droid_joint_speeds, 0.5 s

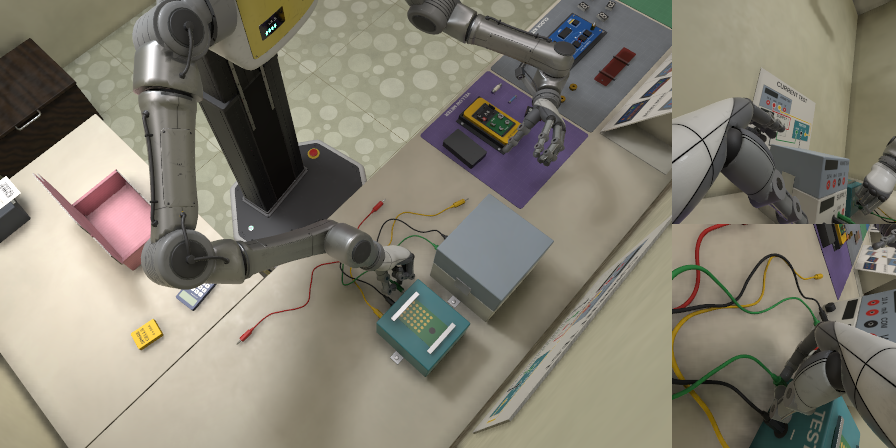R joints 41 57 -85 105 19 -32 0, 577 -242 33, 43 -30 -85, 19 95 -24, 0, tips 18 39 123, 19 62 123, 7 49 67, -11 47 60. L joints 27 19 5 61 117 -76 -50, 652 156 167, -10 -95 -30, -68 29 -67, 104, tips 9 10 133, 25 -112 135, 6 -113 135, -11 -113 131. Torso joints 864. Camera 758 -590 1234, -30 30 -91, 81 59 -7

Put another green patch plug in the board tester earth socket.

[0.04, -0.01, -0.01, -0.05, 0.05, 0.03, -0.03, 0.99, 0.002, 0.009, -0.004, 0.002, -0.008, -0.004, 0.000, 0.000, 0.002, 0.000, 0.000, 0.000, 0.00, 0.00, 0.00, -0.01, 0.00, 0.00, 0.00, 0.00, 0.000, 0.000, 0.000, 0.000, 0.000, 0.000, 0.000, 0.000, 0.000, 0.000, 0.000, 0.000, 0.000]
